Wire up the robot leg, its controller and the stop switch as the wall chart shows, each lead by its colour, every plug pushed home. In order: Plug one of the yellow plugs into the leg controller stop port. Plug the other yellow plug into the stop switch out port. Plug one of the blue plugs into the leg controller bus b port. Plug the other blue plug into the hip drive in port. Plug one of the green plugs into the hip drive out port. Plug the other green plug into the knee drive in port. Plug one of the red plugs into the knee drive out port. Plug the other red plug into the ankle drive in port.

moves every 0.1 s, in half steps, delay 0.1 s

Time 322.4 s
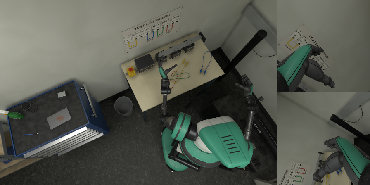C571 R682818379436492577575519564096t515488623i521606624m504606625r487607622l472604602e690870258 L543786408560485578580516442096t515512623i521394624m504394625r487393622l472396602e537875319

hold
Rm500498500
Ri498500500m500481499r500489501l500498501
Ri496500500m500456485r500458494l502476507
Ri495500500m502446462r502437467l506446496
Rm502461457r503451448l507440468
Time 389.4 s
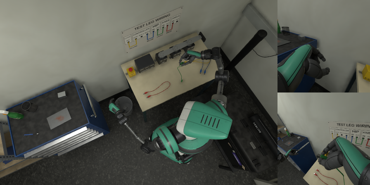C571 R563771395436566460437486577002t518535624i516558625m507545563r490543556l478542551e648819388 L432852356503563577590531471012t515472625i515434625m506456574r490460566l478461559e496882261

hold
hold
hold
hold
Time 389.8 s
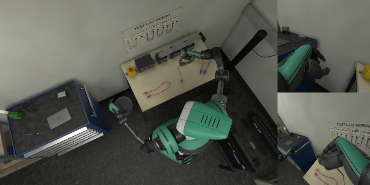C571 R563771395437566460437487577002t518535624i516558625m507545563r490543556l478542551e647819388 L432852356503563577590531471012t515472625i515434625m506456574r490460566l478461559e497882261

hold
hold
hold
hold
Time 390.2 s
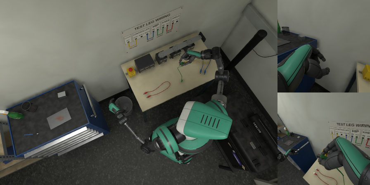C571 R563771395437566460437487577002t518535624i516558625m507545563r490543556l478542551e647819388 L432852356503563577590531471012t515472625i515434625m506456574r490460566l478461559e497882261

R497482486499500502500
R493464473497500505500
R489452464497500505500
R489454462
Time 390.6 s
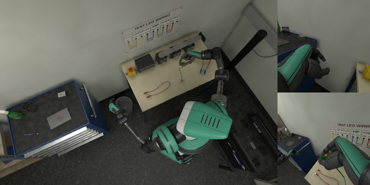C571 R562767392436565459437486577002t518535624i516558625m507545563r490543556l478542551e646817388 L432852356503563577590531471012t515472625i515434625m506456574r490460566l478461559e497882261

R490470467498500500500
R496492476
R505520488501500498500e517508496
R516538500503500497500
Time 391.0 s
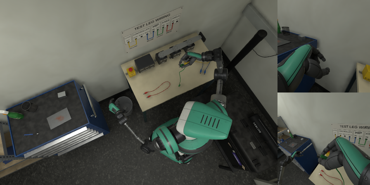C571 R560761385435564458438487577002t518535624i516558625m507545563r490543556l478542551e643812389 L432852356503563577590531471012t515472625i515434625m506456574r490460566l478461559e497882261

R527550508503498497500
R538550513503498497500
R550546519503498495500
R561538520503496495500t501512496i502488496
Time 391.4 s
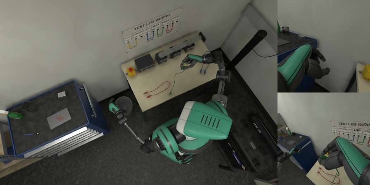C571 R565771387436566460437486577002t518535624i516558625m507545563r490543556l478542551e651819386 L432852356503563577590531471012t515472625i515434625m506456574r490460566l478461559e497882261

R569534520503496495500t501515495i502486495
R576534523503496497500t502517494i503483494
R580538524503496495500t502519492i504481492
R582546523503498495500t502521492i504478491
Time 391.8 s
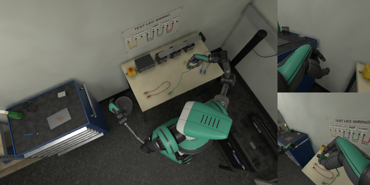C571 R579778391439568460435486575001t518535624i516558626m507545563r490543556l478542551e662825381 L432852356503563577590531471012t515472625i515434625m506456574r490460566l478461559e497882261

R579554520505498495500t502523490i503475489e545542458
R575564519505498495500e532554461
R569572520505498495500i503476489e514564466
R563580524504500493500e503570468
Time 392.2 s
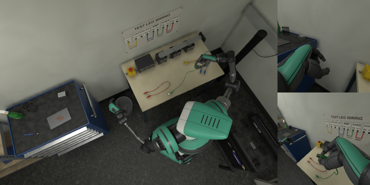C571 R595789396441571461434486574000t518536623i516557626m507545563r490543556l478542551e671834372 L432852356503563577590531471012t515472625i515434625m506456574r490460566l478461559e497882261

R556584525504500493500
R546590530504500493500
R535590535504498493500e507548461
R524590539504500493500e511538460
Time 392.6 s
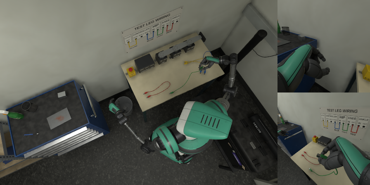C571 R607807401443574463434486574000t519536623i517558626m507545563r490543556l478542551e671849366 L432852356503563577590531471012t515472625i515434625m506456574r490460566l478461559e497882261

R510588543504500493500e503532470
R497588548507500494500
R483588549506500492500
R473588548506500492500
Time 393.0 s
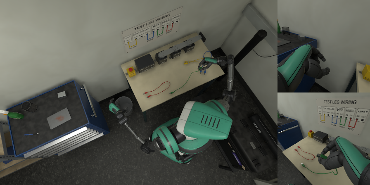C571 R610825410446577465433486573000t519536623i517558626m507545563r490543556l478542551e671856359 L432852356503563577590531471012t515472625i515434625m506456574r490460566l478461559e497882261

R461588541506500492500
R452590532507502494500
R444592522507506494500
R437594513507508494500
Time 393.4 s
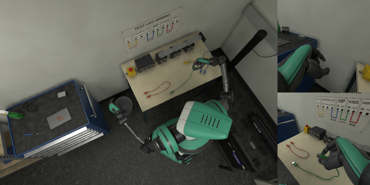C571 R603843419450581468432486572000t519536623i517558626m507545563r490543556l478542551e668861357 L432852356503563577590531471012t515472625i515434625m506456574r490460566l478461559e497882261

R433596502505512495500
R430596492505516495500
R428592485505516497500
R429588480505516497500
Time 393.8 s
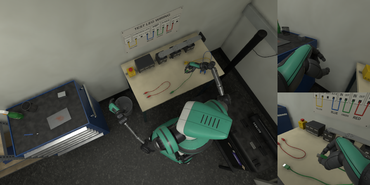C571 R589863420452584474437487576000t519536623i517558626m507545563r490543556l478542551e664869351 L432852356503563577590531471012t515472625i515434625m506456574r490460566l478461559e497882261

R435584477503514497500
R440580474503510497500
R450574473502506500500
R459568475
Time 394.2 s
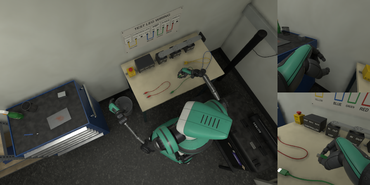C571 R576881417452586481444486582000t519536623i517558626m507545563r490543556l478542551e660876344 L432852356503563577590531471012t515472625i515434625m506456574r490460566l478461559e497882261

R468556477
R476548479t501515495i502482493
R484536485t500508498i501488496
R489528488
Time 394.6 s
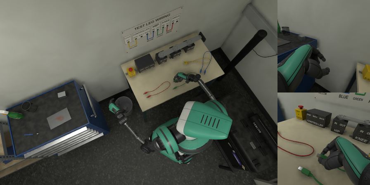C571 R569893412451585482445486582000t519536623i516558626m507545563r490543556l478542551e658879338 L432852356503563577590531471012t515472625i515434625m506456574r490460566l478461559e497882261

R494514493t500510497i502489496
hold
hold
hold
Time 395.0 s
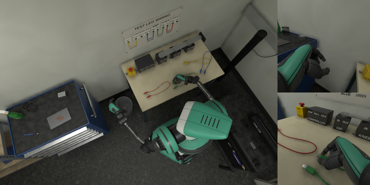C571 R567897411451585482445486582002t519534624i516557626m507545563r490543556l478542551e657880336 L432852356503563577590531471012t515472625i515434625m506456574r490460566l478461559e497882261

Rt500505498i501495498 L526498514500516500500
Rt500499500i500499500 L554496528500532500500
Ri500501500 L569496537500540500500
R500496500t500499500i500501500 L572494540500542500500
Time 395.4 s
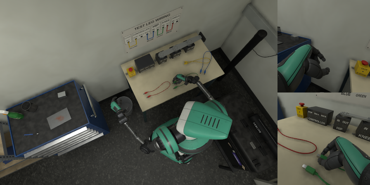C571 R567897411451585482445486582004t518533624i516558626m507545563r490543556l478542551e657880336 L439852359514563576586531459012t515472625i515434625m506456574r490460566l478461559e495882260

R500480500t500498500i500502500 L570494541500542500500
R505460503502502500500t500497500i499503500 L564496536500538500500
R533442517501510496500t499494500i499507500m500499504r500498504l500499503 L543496522500524500500
R561438530502520491500t498496500e519488512
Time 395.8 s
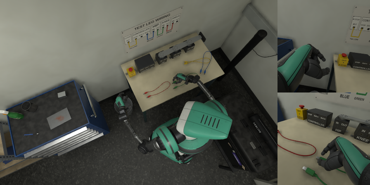C571 R568892411451586483446486583008t518530624i516561626m507545563r490543556l478542551e657880337 L453851367533564570571531437012t515472625i515434625m506456574r490460566l478461559e491880261

R579448538502524489500t498498500m499499508r500498507l501498506e522486507
R584466539501526487500t498500500m499500505l500499503 L500500498501502498500
R585480543499526488500m500501504r500500504l500500503
R585488543499526488500m500500502r500500502l500500502 L500500500500500500500
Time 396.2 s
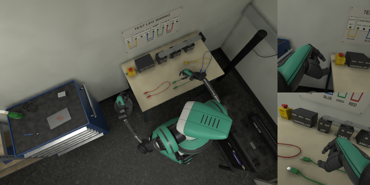C571 R585882419456589492460489591013t516527624i515567626m506544570r490540563l478540556e662877338 L454851367536563569570531436012t515472625i515434625m506456574r490460566l478461559e490879261

R587490545499526488500m500500502r500500502
R589488544499526488500m500500502
R589488544499526488500m500500502r500500501l501500501 L500500500
R589490544499526488500
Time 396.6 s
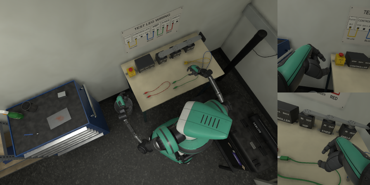C571 R603880428462593499477492597013t516527624i515567626m506544573r490540565l478540558e666874339 L454851367535563569570531436012t515472625i515434625m506456574r490460566l478461559e490879261

R589490544497526488500
R589490544497526486500m500500501l500499501
R588488546497526486500
R587488545497524486500
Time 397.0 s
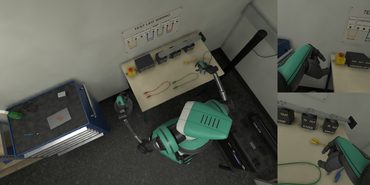C571 R621879437470595503495496600013t516527624i515567626m506544574r490540566l479539560e670870341 L454851367535563569570531436012t515472625i515434625m506456574r490460566l478461559e490879261

R585488545497526488500
R585490543495526489500
R582490542495526489500
R575490537495524489500
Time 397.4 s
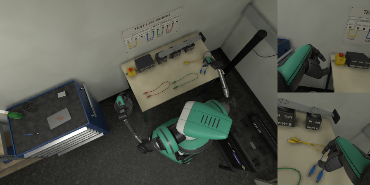C571 R639877447478598504512499599013t516527624i515567626m506544574r490540566l479539560e672866346 L454851367535563569570531436012t515472625i515434625m506456574r490460566l478461559e490879261

R547494523496516493500
R519496510
hold
hold
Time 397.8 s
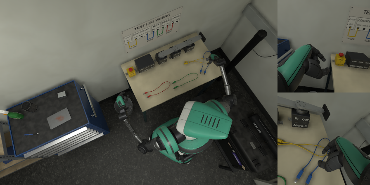C571 R648876451482598503522500598013t516527624i515567626m506544574r490540566l479539560e673862350 L454851367535563569570531436012t515472625i515434625m506456574r490460566l478461559e490879261

hold
hold
R498502500
hold
R498500500
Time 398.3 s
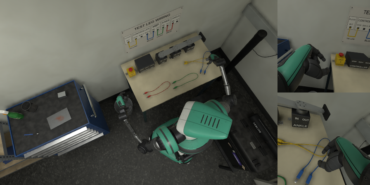C571 R647876451483598504521500598013t516527624i515567626m506544574r490540566l479539560e673862350 L454851367535563569570531436012t515472625i515434625m506456574r490460566l478461559e490879261

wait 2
R500500500
B503502502
B510508506
B519516512
B528524516
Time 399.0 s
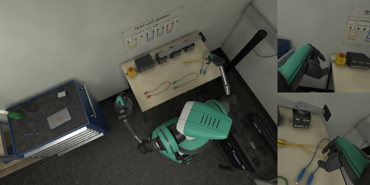C571 R645876452482598504521500598013t516527624i515567626m506544574r490540566l479539560e671862352 L453850367534563569570532436012t515472625i515434625m506456574r490460566l478461559e489879261

B533528519
B534528520
B530525518
B523519514
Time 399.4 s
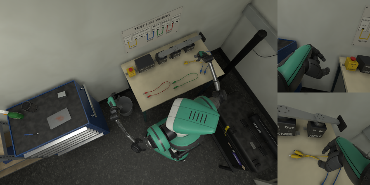C571 R620876462483598502516500599013t516527624i515567626m506544574r490540566l479539560e652862362 L432851367531563571574531440012t515472625i515434625m506456574r490460566l478461559e475879263

B512511508
hold
hold
hold
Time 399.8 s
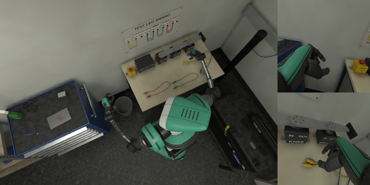C571 R608876466483599502513500599013t516527624i515567626m506544574r490540566l479539560e643862367 L422851366530563572575531442012t515472625i515434625m506456574r490460566l478461559e468879263

hold
hold
hold
hold
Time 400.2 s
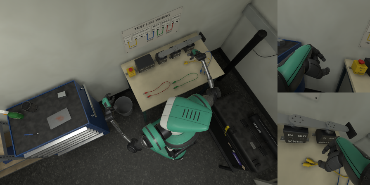C571 R608876465482598502513500599013t516527624i515567626m506544574r490540566l479539560e643862367 L423851366529563572575531442012t515472625i515434625m506456574r490460566l478461559e468879263

hold
hold
hold
R484516502
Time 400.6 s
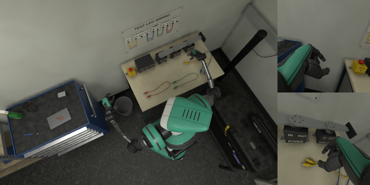C571 R609876465482598502513500599013t516527624i515567626m506544574r490540566l479539560e643862367 L423851366529563572575531442012t515472625i515434625m506456574r490460566l478461559e468879263

R471532501
R463544501
R462544503
R462548503500502500500
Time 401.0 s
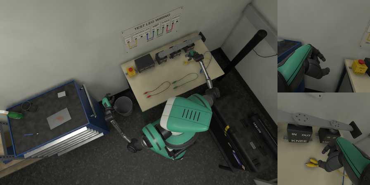C571 R604881466482598502513500599013t516527624i515567626m506544574r490540566l479539560e641864367 L423851366529563572575531442012t515472625i515434625m506456574r490460566l478461559e468879263

R464552503
R467554502
R473550500
R485538499
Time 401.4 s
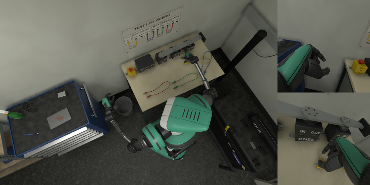C571 R596892466483598502514501599013t516527624i515567626m506544574r490540566l479539560e637867367 L423851366529563572575531442012t515472625i515434625m506456574r490460566l478461559e468879263

R496526499
R506512499
R514502499502500500500
R518498498
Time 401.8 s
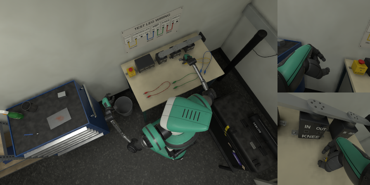C571 R595898466483598502514501599013t516527624i515567626m506544574r490540566l479539560e636869365 L423851366529563572575531442012t515472625i515434625m506456574r490460566l478461559e468879263

R518498498
R520500497
R524498496
R528498495
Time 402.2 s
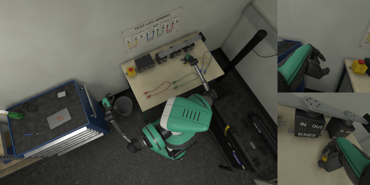C571 R598898466483598503514500599013t516527624i515567626m506544574r490540566l479539560e638869364 L423851366529563572575531442012t515472625i515434625m506456574r490460566l478461559e468879263

R526500496t499502500i500495499
R518504498t499505500i500493499
R506506499
Rt500504500i500496500
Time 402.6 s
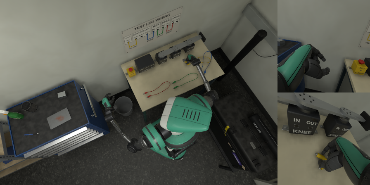C571 R603898465483598503514500599009t515529624i515562625m506544574r490540566l479539560e640868362 L423851366529563572575531442012t515472625i515434625m506456574r490460566l478461559e468879263

Rt500504500i500496500
Rt500505500i500496500
Rt500505500i500501500
Rt501506498i501495498l500500499
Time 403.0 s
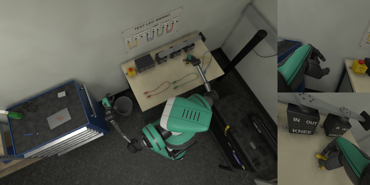C571 R603898465483598503514500599004t515532625i516558626m506544574r490540566l479539560e640868362 L423851366529563572575531442012t515472625i515434625m506456574r490460566l478461559e468879263

Rt502515494i503485494m500500497r500500498l501500498
R498500500t502523491i504476490r500500497l501500497
R493480498498502500500t502524490i504476489m500500497r500500497
R482458494493506504500m500500497r500500497l501500497
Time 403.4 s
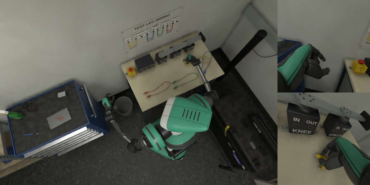C571 R603898465483598503514500599001t514535624i518557625m506544572r490540564l479539557e640868362 L423851366529563572575531442012t515472625i515434625m506456574r490460566l478461559e468879263

R457442486483512508500t505524490m500500497r500500497
R431444478476518510500t506523491m500500497r500500497l500500498
R415458472472520511500m500500497r500500497l500500498
R412478470470522513500
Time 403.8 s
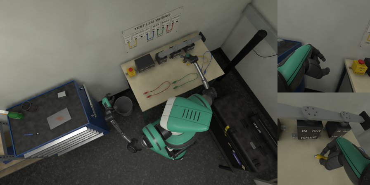C571 R593887461477597493523513596000t513535624i518557625m506544568r490540560l479539555e636867368 L423851366529563572575531442012t515472625i515434625m506456574r490460566l478461559e468879263

R410492469469522516500t507523490m500500497r500501497l500501498
R409498467469522516500
R407500465471522515500m500500497
R407500465471522515500m500501498r499501499l500501499e436506524
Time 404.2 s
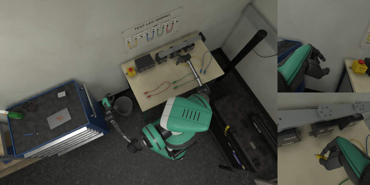C571 R574886454464591477535536586000t514535624i518557625m507544565r490541557l479540552e624868376 L423851366529563572575531442012t515472625i515434625m506456574r490460566l478461559e468879263

R407500465471524515500
R407500465471524515500
R405500464473524515500t506523491r500502499l500501499
R405500464473522517500
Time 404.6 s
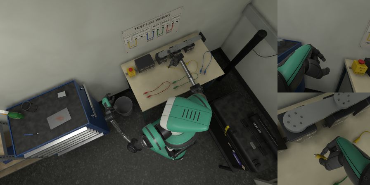C571 R554885446450580467544556570001t515535623i518557625m507545563r490542557l478541551e611870379 L423851366529563572575531442012t515472625i515434625m506456574r490460566l478461559e468879263

R407500463473522517500e442504500
R407500463473524517500e465496507
R407500463474524519500e482490511
R408502463474524519500e488490509
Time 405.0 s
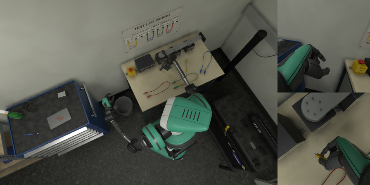C571 R534885438436567462546573551001t516535624i517557625m507545563r490543556l478542551e599871380 L423851366529563572575531442012t515472625i515434625m506456574r490460566l478461559e468879263

R410500462474524519500e490490509
R411504464474524519500e480496503
R410508471474524521500e463506493
R408514479474524521500e449510484
